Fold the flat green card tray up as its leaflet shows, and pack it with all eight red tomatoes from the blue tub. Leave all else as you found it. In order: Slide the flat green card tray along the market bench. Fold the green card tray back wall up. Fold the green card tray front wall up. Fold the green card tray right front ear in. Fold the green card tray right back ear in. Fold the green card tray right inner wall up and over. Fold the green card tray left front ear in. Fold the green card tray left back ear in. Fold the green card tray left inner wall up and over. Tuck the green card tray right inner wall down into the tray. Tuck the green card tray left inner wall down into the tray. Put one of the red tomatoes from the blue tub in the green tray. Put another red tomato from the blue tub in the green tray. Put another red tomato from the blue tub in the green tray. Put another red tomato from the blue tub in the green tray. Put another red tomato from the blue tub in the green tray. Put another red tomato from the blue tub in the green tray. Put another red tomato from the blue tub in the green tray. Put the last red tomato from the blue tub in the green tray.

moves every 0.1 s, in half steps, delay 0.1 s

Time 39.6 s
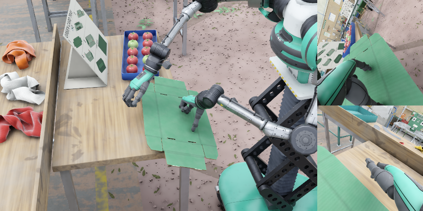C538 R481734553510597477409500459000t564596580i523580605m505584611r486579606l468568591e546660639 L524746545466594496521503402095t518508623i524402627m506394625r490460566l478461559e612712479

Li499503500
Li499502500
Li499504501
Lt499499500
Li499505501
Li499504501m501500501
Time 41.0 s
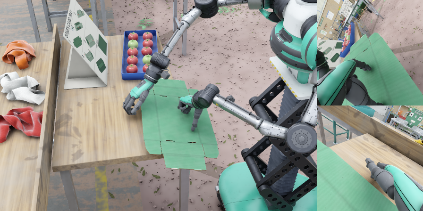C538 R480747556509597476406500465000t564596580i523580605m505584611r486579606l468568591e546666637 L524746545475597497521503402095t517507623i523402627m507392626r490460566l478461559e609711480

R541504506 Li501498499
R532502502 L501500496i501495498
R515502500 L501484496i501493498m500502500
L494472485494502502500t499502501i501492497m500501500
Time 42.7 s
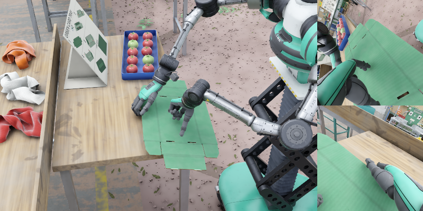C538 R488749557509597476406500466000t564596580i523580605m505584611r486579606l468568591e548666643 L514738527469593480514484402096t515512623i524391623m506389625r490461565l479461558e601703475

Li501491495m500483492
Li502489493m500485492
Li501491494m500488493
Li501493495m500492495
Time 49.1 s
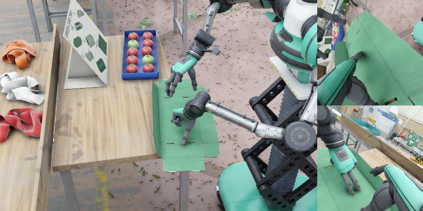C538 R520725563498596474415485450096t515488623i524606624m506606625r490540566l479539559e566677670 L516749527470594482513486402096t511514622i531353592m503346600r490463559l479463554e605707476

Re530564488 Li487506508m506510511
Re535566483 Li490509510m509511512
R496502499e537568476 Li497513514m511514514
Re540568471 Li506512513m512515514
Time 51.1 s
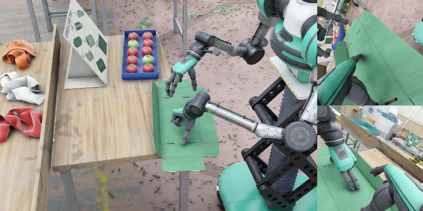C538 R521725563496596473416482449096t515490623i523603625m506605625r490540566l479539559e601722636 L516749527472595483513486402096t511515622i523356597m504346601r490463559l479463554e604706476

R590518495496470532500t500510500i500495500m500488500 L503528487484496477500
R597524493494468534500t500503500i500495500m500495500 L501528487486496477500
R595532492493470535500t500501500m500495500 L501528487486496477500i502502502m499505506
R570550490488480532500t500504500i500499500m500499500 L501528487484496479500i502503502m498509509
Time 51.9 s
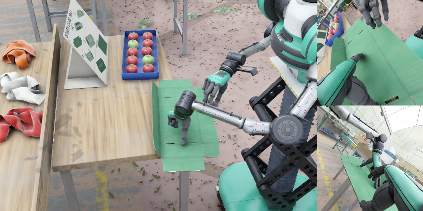C538 R550740560465583457448445435060t515512625i523587626m506588625r490540565l479539559e634714660 L516749526494599484512485402096t511513622i527357597m506343598r490463559l479463554e596704481

R458540490493506504500
R467494494
R478452495502502499500 Li500500499m499509509
R474430496507502496500 Li500496494m499510511
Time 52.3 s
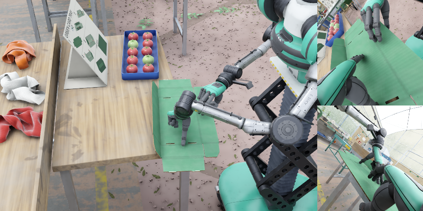C538 R544747558460579453448439441066t515506625i523587625m506587625r490540566l479539560e631716657 L516749526494599485512486402096t511514622i526358599m505344599r490463559l479463554e596704481

R457430495512506489500t498503500 Li501495494m499513514
R438438493516510483500t497506500 Li502500499m500514515
R426450492522512480500t497510500 Li501503504m504514515
R417472492520514480500t496512500e424528421 Li500504505m508514515
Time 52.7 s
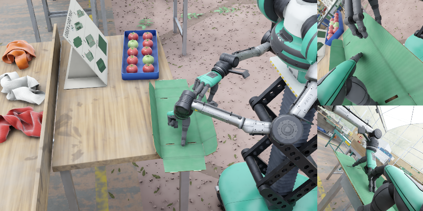C538 R537735558464585461442447439073t517499624i523587625m506587625r490540566l479539560e627720650 L516749526494598483513484402096t511513622i527354594m500343597r490463559l479463554e596704481

R414494493514516484500t496512500
R423512497510514491500t495513500e438506460 L504526493488500493500i499504505m505508510
R438522500505510497500t495513500e455500485 Li498507507m508512513
R461520500t495512500e476500496 Li497509510m511514515
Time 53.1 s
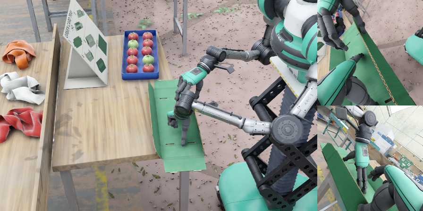C538 R523733557471592474431461440069t517503624i523587625m506587625r490540566l479539560e613724636 L516749526494598483514484402096t511513622i527356596m501343597r490463559l479463554e596704481

R482510501t494512500 Li496510510m513514515
R493492506 Li496511511m514515515
R499472513t494511500 L506528492i496508508
R508450525t495508500
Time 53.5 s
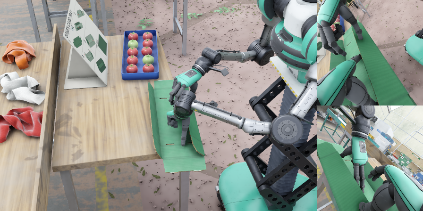C538 R519734557471592475429462441064t516508624i523587625m506587625r490540566l479539560e610724636 L516749526494599484514485402096t512513622i527358599m503344599r490463559l479463554e596704481

R519438541502498501500t496505500
R536456567505498503500t498501500
R552486588509498502500t502494500
R561506600511496501500t504492500
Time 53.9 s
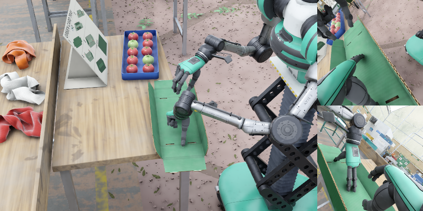C538 R523723566470592476430461440057t511515624i523587625m506587625r490540566l479539560e612723643 L516749526495599485514486402096t512514622i527358599m504344599r490463559l479463554e596704481

R561512600511496501500t503493500e584454594 Li499501500m500507507
R552514588511496501500t502496500e580450578 Li499500499m500508509
R534512557e552462550 Lm501511512
R512506524504498499500e521482524 Li499503503m504514515
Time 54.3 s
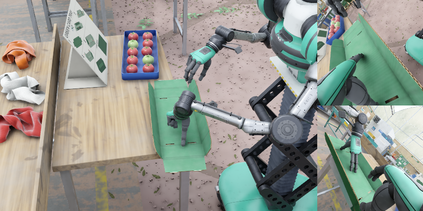C538 R535725586468593482432464436065t515507624i523587625m506587625r490540566l479539560e628714661 L516749526495599484514485402096t512514622i526357597m502343597r490463559l479463554e596704481

R499504504e502496506 Li500505506m507514515
Li501506507m510514515
hold
Li500502502m503508509
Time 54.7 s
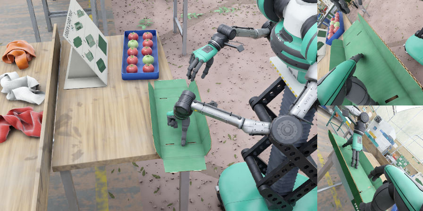C538 R537726590469593483432465435065t515507624i523587625m506587625r490540566l479539560e631712664 L516749526494599484514485402096t512513622i526357598m503343598r490463559l479463554e596704481

Li500503503m503512513
Li499504505m505514515
Li500506507m507514515
Li500507508m509514515
Li500508509m510514515
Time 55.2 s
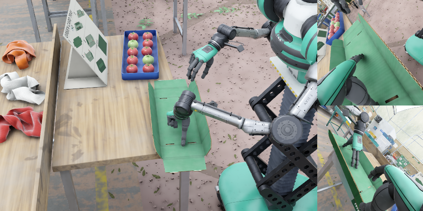C538 R537726590469593483432465435065t515507624i523587625m506587625r490540566l479539560e630712664 L516749526495599484514485402096t512513622i526357598m502344598r490463559l479463554e596704481

hold
hold
R487528505502498499500
R474558513502496499500
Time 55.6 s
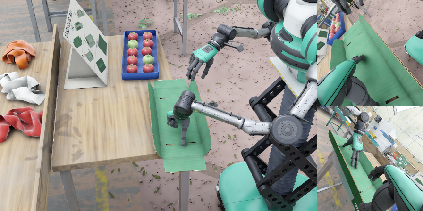C538 R537726590469593483432465435065t515507624i523587625m506587625r490540566l479539560e630712664 L516748526495599485514486402096t513514622i527359600m504344600r490463559l479463554e596704481

R465576517501494502500
R459572517501494502500
R449540509
R438502500502498499500
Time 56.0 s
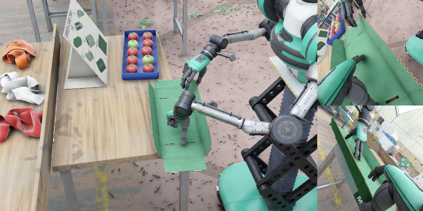C538 R530741593469593483435466432065t515507624i523587625m506587625r490540566l479539560e628710667 L516748526495599485514486402096t513514622i527359600m504345600r490463559l479463554e596704481

R433482482503500497500
R433478466505500495500
R444482442508502492500
R459490422512502489500t499502500
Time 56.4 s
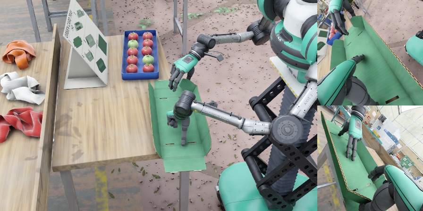C538 R517738589472595485435470431067t516505624i523587625m506587625r490540566l479539560e613714664 L516748526495599485514486402096t513514622i527359600m504345600r490463559l479463554e596704481

R488502412510508489500
R515512415508514492500e489532416
R534520433505516495500t500503500
R535518454503516497500
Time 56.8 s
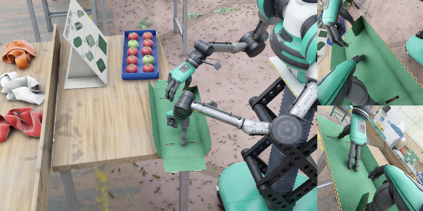C538 R516738572478597494428479434066t514506624i523587625m506587625r490540566l479539560e603720648 L516749526495599485514486402096t513514622i527359600m504345600r490463559l479463554e596704481

R523514477t502502500
R507506494500504500500
R490498511499500498500
R482492525t502499501
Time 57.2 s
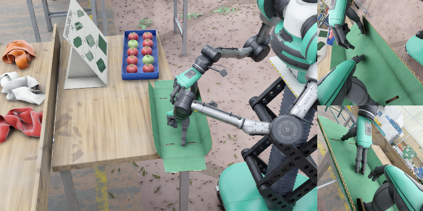C538 R521740568478597496424480438064t515508624i523587625m506587625r490540566l479539560e607723642 L516748526495599485514486402096t513514622i527359600m504344600r490463559l479463554e596704481

R469482547500498494500
R459474566500498492500t501498500
R450468579499498490500t500499500
R443466583501498487500
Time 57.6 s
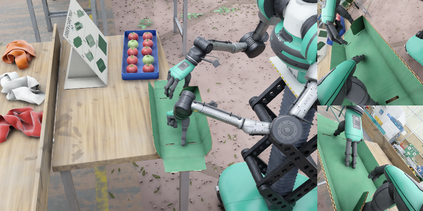C538 R514736579483598495424484437065t516507625i523587625m506587625r490540566l479539560e602720647 L516748526495599485514486402096t513514622i527359600m504344600r490463559l479463554e596704481

R432462582507504480500t499500500
R421462578511512472500
R408468567514516467500
R406484553514516467500
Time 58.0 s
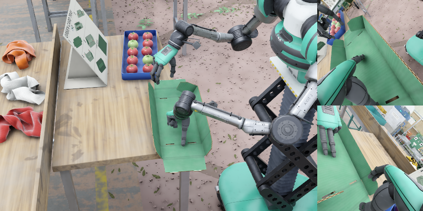C538 R500729596498600501420499440065t515507625i523587625m506587625r490540566l479539560e588714651 L516748526495599485514486402096t513514622i527359600m504345600r490463559l479463554e596704481

R429518531512512476500
R458554513511508485500
R490578503
R513576501
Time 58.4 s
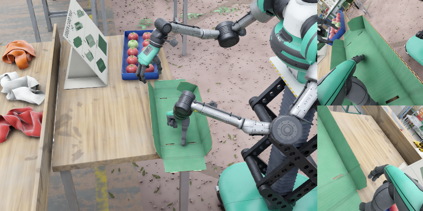C538 R488734602515598509417517447065t515507625i523587625m506587625r490540566l479539560e573706646 L516748526495599485514486402096t513514622i527359600m504345600r490463559l479463554e596704481

R536544503
R552504503
R564484494497500505500
R571484479494500510500
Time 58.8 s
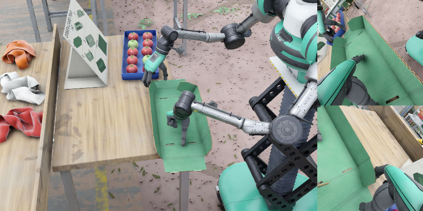C538 R497741603514599509417516447066t515507625i523588625m506587625r490540566l479539560e580710649 L516748526495599485514486402096t513514622i527359600m504345600r490463559l479463554e596704481

R565488454490500517500
R548494432487500520500i501499500e560530491
R520506418487498520500e538526470
R495516417490498517500i501499500
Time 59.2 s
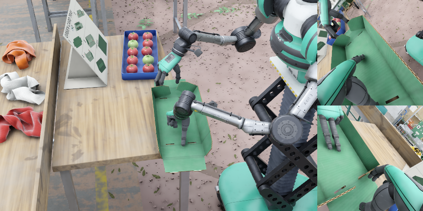C538 R508738593501600501415501447065t515507625i523587625m506587625r490540566l479539560e592715651 L516748526495599485514486402096t513514622i527359600m504345600r490463559l479463554e596704481

R476520430494500510500
R470518448495500505500
R478512473
R491508496i500501500
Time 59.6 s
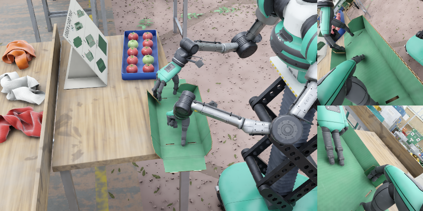C538 R504742579494600496416493446064t515507625i524586625m506586625r490540566l479539560e592718643 L516749526495599485514486402096t513514622i527359600m504345600r490463559l479463554e596704481

R503498528497490503500m501501500
R511492557494478508500m500502500
R518484586490468511500
R522482600489462513500m500501500
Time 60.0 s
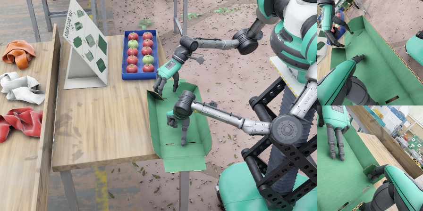C538 R506741587491599492422488438065t515507625i524587625m506587625r490540566l479539560e595717649 L516748526495599485514486402096t513514622i527359600m504344600r490463559l479463554e596704481

R519480596489464513500
R514484579488470511500m500499500
R508490546493482506500
R500498516
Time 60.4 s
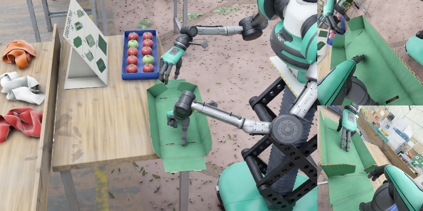C538 R509737605485597481440476424065t515507625i524587625m506587625r490540566l479539560e603710667 L516748526495599485514486402096t513514622i527359600m504345600r490463559l479463554e596704481

hold
R498502499
R500502500 L508526492486502495500t502498501i500497497m500503503
R504500507494496502500 L506516490495502497500t501499500i500499499m500501501
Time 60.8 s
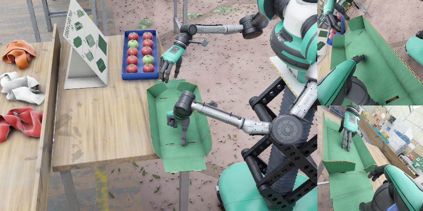C538 R509737606485597481441476423065t515507625i524587625m506587625r490540566l479539560e604709668 L516749526495599485514486402096t513514622i527359600m504344600r490463559l479463554e596704481

R510498514489492505500 L503502489508502498500t501500500i500501501m501500501
R514498521486488508500 L501488489518502499500t501500500
R516500523484488510500 L498474492523502502500
R517500525482488511500 L499450496515500502500
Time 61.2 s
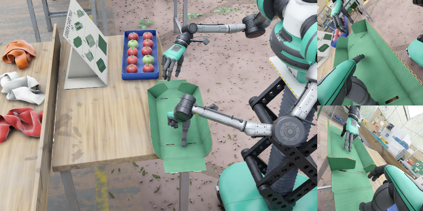C538 R511737609483594472447467422065t515507625i524587625m506587625r490540566l479539560e607708670 L516747525495600494514495401096t512514622i527359600m504345601r490463559l479463554e597704480

R517498527480488511500 L499428502504496499500t502499500i499509509m501512511r500500501l500500501
R518498528482488511500 L507436511492478492500t502499501i498520517m501526519r500499503l500499503
R517500527482488511500 L514458515482456486500t502498501i498525518m501534518
R517500525482488511500 L521478515479446483500i498519512m501525510r500498504l501500502
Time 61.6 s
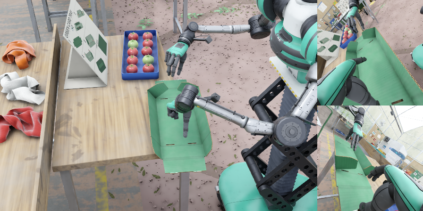C538 R515736614478588458457453423065t515507625i524587625m506587625r490540566l479539560e614709669 L517735526498600494524495403096t514513622i525373613m505366619r490462561l479462556e597703478

R517500525482488509500 L522486515479444483500i499514507m501518504l501500502
R516500523486488508500 L522490515477442483500i499509504m501511502r500499503
R513500519487490507500 L521490515477442483500m500508500l500499501
R507500511493494504500 L518490514477442483500i500503501m500504500r500499501l500499501
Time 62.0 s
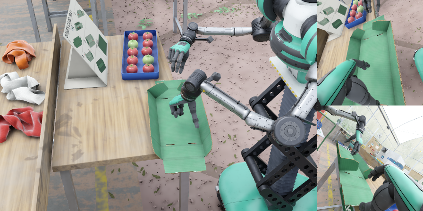C538 R518735618476581446467441426065t515507625i524587625m506587625r490540566l479539560e617711667 L522732529515597481558476422096t514512623i524392623m506390625r490461565l479462558e597703479

R501502504496498501500 L520492511477442483500
R500500500 L520490511477444483500
L518490512479448485500
L510494508487466489500
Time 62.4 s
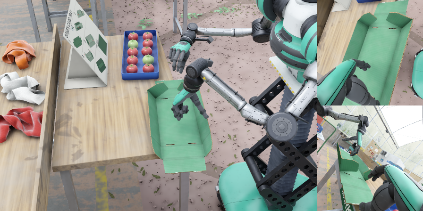C538 R519735619476579443469438428065t515507625i524587625m506587625r490540566l479539560e617712666 L527729531536590477579457456096t514512623i524394624m506393625r490460566l479461559e593703483

L505498503495486495500
hold
hold
hold
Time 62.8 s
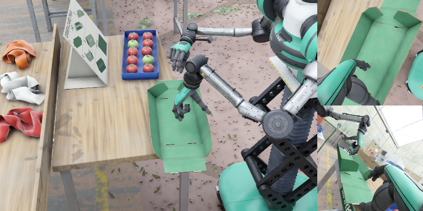C538 R519735619476579443469438428065t515507625i524587625m506587625r490540566l479539560e617712666 L528729532541588477582453467096t515512623i524394624m506393625r490460566l479461559e590702486

hold
hold
R502500501
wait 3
R503522495497498503500 L504516499506494507500
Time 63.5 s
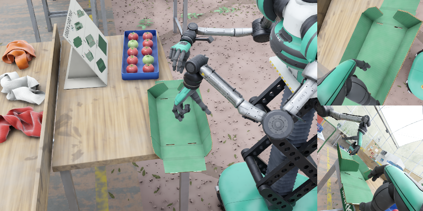C538 R519735619476579443469438428065t515507625i524587625m506587625r490540566l479539560e618712666 L528729532541588477582453467096t515512623i524394624m506393625r490460566l479461559e590702486

R507544488491498504500 L510534499512486515500
R509558479489496505500 L516546498515482519500
R508556473491496504500 L516544498513482519500
R501548463495498503500 L514540496509488512500
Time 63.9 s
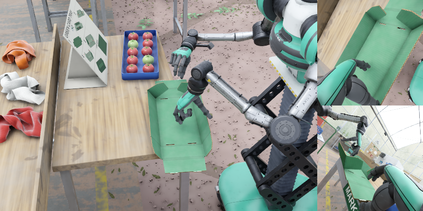C538 R520743617475575439471434431065t515507625i524587625m506587625r490540566l479539560e618715662 L529735532535593486588462471096t515512623i524394624m506393625r490460566l479461559e598707483

R497532457 L509534496503494505500
R496498470 L507528494
R499466488 L509526496498500499500
R499452498 L509526496t501499500
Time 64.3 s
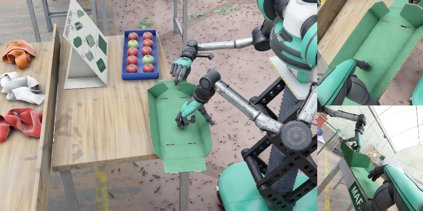C538 R520749609475573437473432432065t515507625i524587625m506587625r490540566l479539560e617718657 L531741532528596492592470474096t515513623i524394624m507394624r490460566l479461559e605709481

R497448497
R494442485503500497500 Lt500497501m500500502
R492436471507502496500 L505522495497502490500t500496502
R488434454513506495500 L501520489497516488500t500495502m499500503
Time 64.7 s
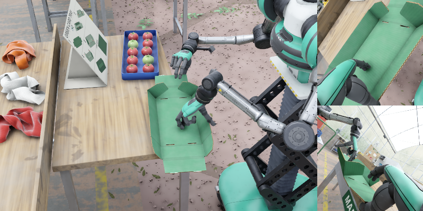C538 R520738608475574438472433431066t515506625i524587625m506587625r490540566l479539560e618716660 L531741532526596491593473474096t515515621i524394624m507394624r490460566l479461559e606710480

R483440442518510491500 L496520485496530485500t500495501
R477448436522514488500t500501499 L493520481496536485500t499496501m500499503
R474460441524514488500 L493520481496538485500t498497500
R482476463t500502500 L495520481494538483500t497498501m500496502
